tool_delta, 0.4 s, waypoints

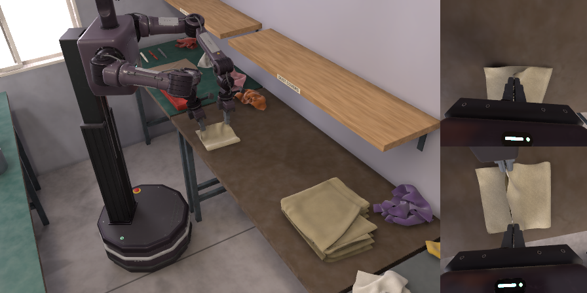R -158 1115 1666, 20 98 1, 37 -7 -92, 2. L -42 1118 1716, -2 100 -9, 37 -7 -93, 2. Base. Camera 1176, -4 59 80, 100 7 0

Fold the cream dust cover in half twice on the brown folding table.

R495480505491500498503 L501485506489500501503 B500500500
